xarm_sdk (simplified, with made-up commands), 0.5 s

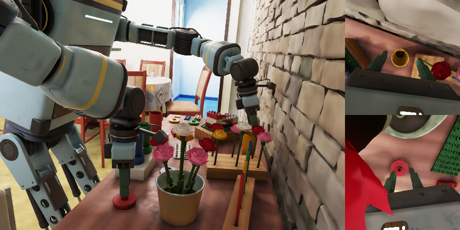R 336 -267 55, 0 -1 -100, 32 -95 1, 36. L 660 119 120, 26 4 -96, 9 -100 -1, 78. Base. Camera 549 -764 381, -20 94 -26, 98 22 4
right.set_servo_cartesian([335.9, -266.7, 55.2, 179.6, 0.0, 18.8])
right.set_gripper_position(279)
left.set_servo_cartesian([659.6, 119.5, 120.0, -179.1, -15.5, 4.7])
left.set_gripper_position(604)
base.move(0.0, 0.0, 0.0)

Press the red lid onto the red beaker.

right.set_servo_cartesian([335.9, -266.5, 55.2, 179.6, 0.0, 18.8])
left.set_servo_cartesian([654.3, 122.4, 83.5, -179.1, -15.4, 4.7])
